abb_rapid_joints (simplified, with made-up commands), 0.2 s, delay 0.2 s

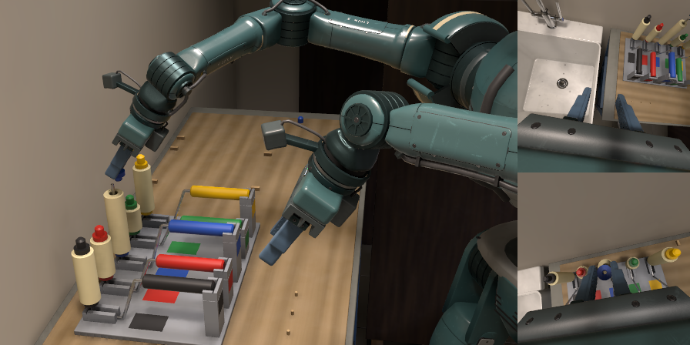R joints 103 46 -107 79 -110 69 68, 640 -359 237, 48 -27 -84, -50 -87 0, 24. L joints 123 39 -110 109 -84 56 35, 506 84 323, 44 -31 -84, -58 -82 0, 44. Torso joints 476. Base. Camera 758 752 807, -29 -83 -48, -94 34 -2
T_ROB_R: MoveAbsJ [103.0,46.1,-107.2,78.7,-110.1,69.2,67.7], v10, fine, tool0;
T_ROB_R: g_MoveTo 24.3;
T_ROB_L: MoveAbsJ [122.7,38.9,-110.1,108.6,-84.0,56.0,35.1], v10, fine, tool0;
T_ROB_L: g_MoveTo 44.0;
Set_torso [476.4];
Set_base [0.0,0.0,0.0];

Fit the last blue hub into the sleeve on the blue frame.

T_ROB_R: MoveAbsJ [102.3,45.2,-107.0,75.9,-109.6,68.3,66.1], v60, fine, tool0;
T_ROB_R: g_MoveTo 0.0;
Set_base [-0.1,-0.1,0.0];
